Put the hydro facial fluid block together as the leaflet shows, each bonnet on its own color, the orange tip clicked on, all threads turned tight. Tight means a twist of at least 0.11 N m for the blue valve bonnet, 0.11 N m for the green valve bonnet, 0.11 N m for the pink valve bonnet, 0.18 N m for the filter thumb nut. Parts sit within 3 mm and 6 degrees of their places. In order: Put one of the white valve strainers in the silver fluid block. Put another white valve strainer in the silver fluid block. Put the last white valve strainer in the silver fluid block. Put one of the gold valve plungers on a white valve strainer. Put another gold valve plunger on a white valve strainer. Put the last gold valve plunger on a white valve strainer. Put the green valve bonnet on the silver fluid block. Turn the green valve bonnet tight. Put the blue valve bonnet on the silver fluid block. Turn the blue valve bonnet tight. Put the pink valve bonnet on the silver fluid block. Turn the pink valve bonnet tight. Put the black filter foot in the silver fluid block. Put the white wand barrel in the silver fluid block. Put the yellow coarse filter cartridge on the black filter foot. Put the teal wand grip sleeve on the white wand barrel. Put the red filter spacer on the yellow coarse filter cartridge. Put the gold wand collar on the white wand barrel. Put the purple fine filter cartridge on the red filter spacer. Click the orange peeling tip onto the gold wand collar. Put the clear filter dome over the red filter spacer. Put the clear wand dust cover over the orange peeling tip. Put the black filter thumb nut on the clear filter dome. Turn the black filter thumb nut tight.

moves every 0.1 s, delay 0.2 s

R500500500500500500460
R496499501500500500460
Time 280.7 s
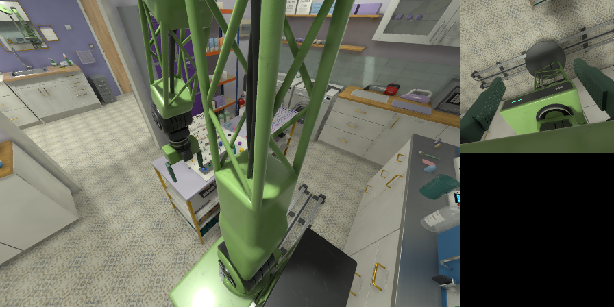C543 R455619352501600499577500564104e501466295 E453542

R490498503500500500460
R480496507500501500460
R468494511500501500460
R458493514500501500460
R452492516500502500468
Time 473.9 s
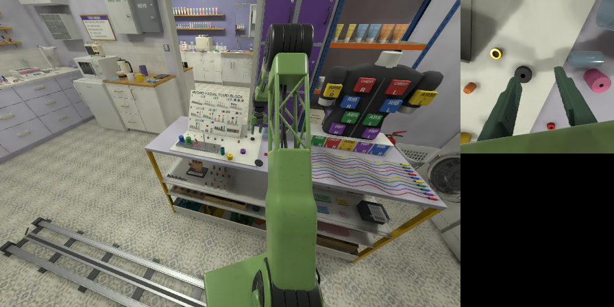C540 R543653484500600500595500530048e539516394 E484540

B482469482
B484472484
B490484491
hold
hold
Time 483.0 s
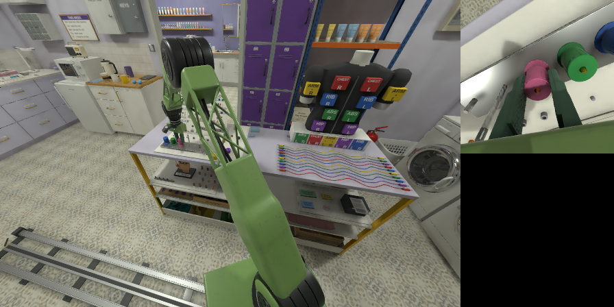C540 R415654460500600500413500550031e466523380 E484540

R500501500500539501500
R500501500500539500500
R500501500500539500500
R500501500500540500500
R500501500500540500500
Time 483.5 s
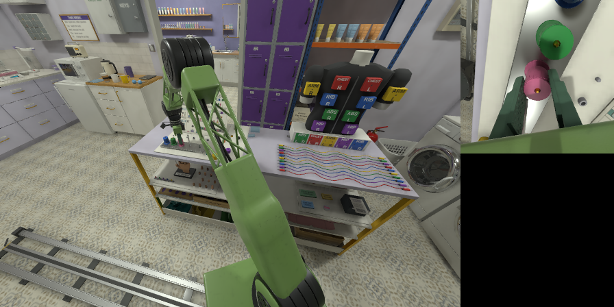C540 R414654460500600500472500596031e465524380 E484540

R500501500500539501500
R500501500500539500500
R500501500500539500500
R500501500500539500500
R500501500500539500500
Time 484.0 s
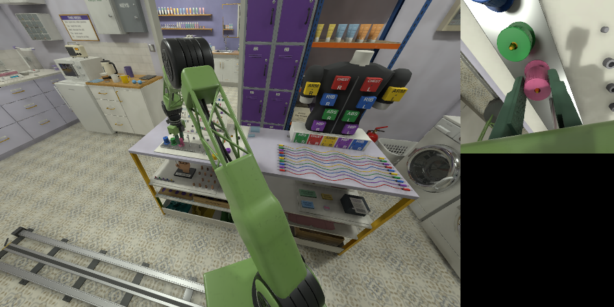C540 R414654460500600500546500589031e465524380 E484540

R500500500500540501500
R500500500500540501500
R500500500500539500500
R500500500500539500500
R500500500500539501500
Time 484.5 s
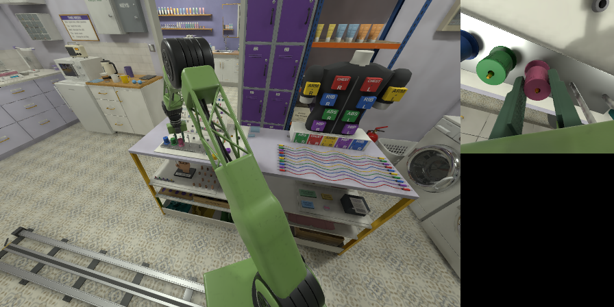C540 R415654460500600500594500533031e466524380 E484540

R500500500500539501500
R500500500500539500500
R500500500500540501500
R500500500500540501500
R500500500500539500500
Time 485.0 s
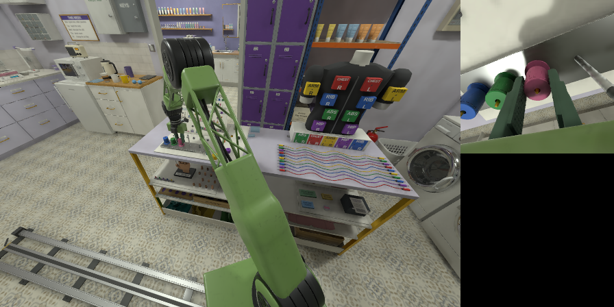C540 R415654460500600500591500459031e466524380 E484540

R500500500500539500500
R499500500500539501500
R499500500500539501500
R500500500500539500500
R500500500500540500500
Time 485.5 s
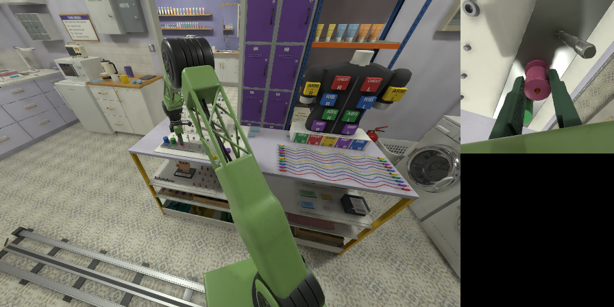C540 R415654460500600500538500408031e466524380 E484540

R499500500500540501500
R499500500500539500500
R499500500500539500500
R499500500500539501500
R500500500500533501500
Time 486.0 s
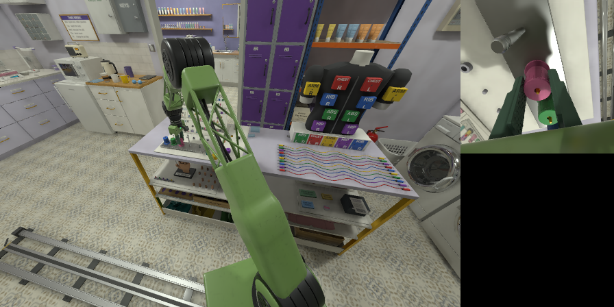C540 R415655460500600500464500407031e466524380 E484540

R500500500500518500500
hold
hold
R500500500500500500510
R500500500500500500507
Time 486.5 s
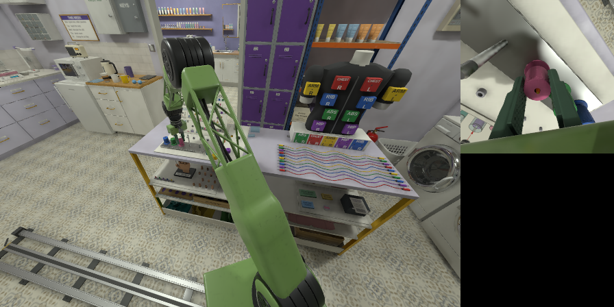C540 R415655460500600500431500427031e466524380 E484540

hold
hold
R500500500500499500500
R500500500500486500500
R500500500500470500500
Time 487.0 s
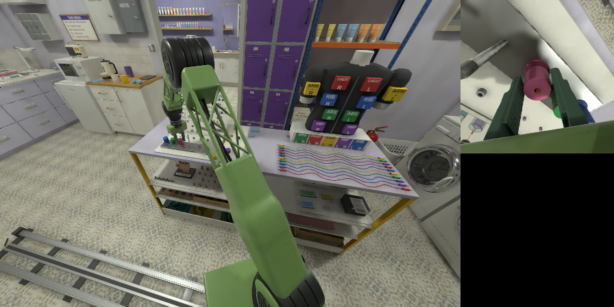C540 R415655460500600500431500427038e466524380 E484540

R500500500500462500500
R500500500500460500500
R500500500500461500500
R500500500500461499500
R500500500500460499500
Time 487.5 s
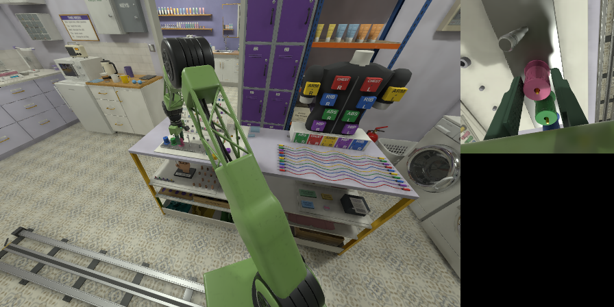C540 R415655460500600500486500401038e466524380 E484540

R499500500500460500500
R500500500500461500500
R500500500500461500500
R500500500500460500500
R500500500500460500500
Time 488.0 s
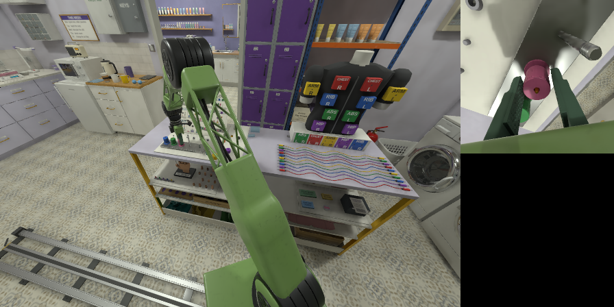C540 R415655460500600500558500418038e466524380 E484540

R500500500500461500500
R500500500500461500500
R500500500500460500500
R500500500500460500500
R500500500500461500500
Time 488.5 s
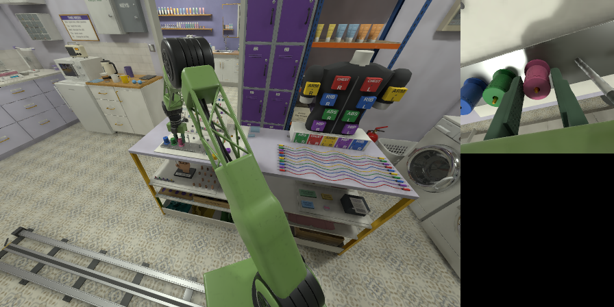C540 R415654460500600500598500481038e466524380 E484540

R500500500500461499500
R500500500500460499500
R500500500500460500500
R500500500500461500500
R500500500500461500500
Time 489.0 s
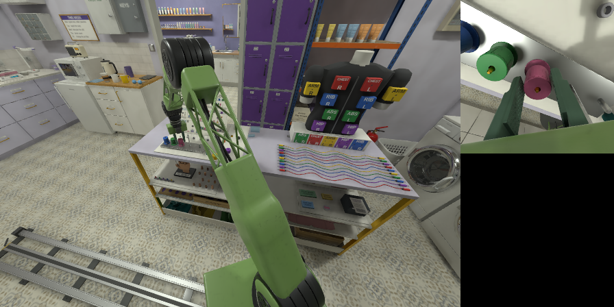C540 R415655460500600500584500555038e465524380 E484540

R500500500500460500500
R500500500500460500500
R500500500500461500500
R500500500500461500500
R500500500500460500500
